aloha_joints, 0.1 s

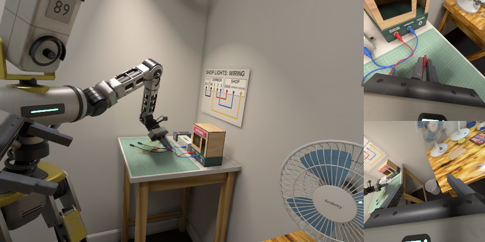R joints 28 36 5 144 -102 88 27, 370 -135 1090, 55 72 -43, 65 -69 -32, 110. L joints 148 51 104 112 -88 -70 17, 220 562 880, 76 -2 -65, -2 -100 0, 10. Torso joints 373. Base. Camera 704 -347 1256, -41 88 -21, 89 44 9
[2.577, 0.882, 1.809, 1.954, -1.539, -1.225, 0.304, 0.09, 0.494, 0.636, 0.094, 2.509, -1.780, 1.528, 0.479, 1.00, 0.373, 0.000, 0.000, 0.000]

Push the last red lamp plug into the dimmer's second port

[2.590, 0.902, 1.775, 1.939, -1.437, -1.203, 0.361, 0.00, 0.494, 0.636, 0.094, 2.509, -1.781, 1.528, 0.478, 1.00, 0.373, 0.000, 0.000, 0.000]
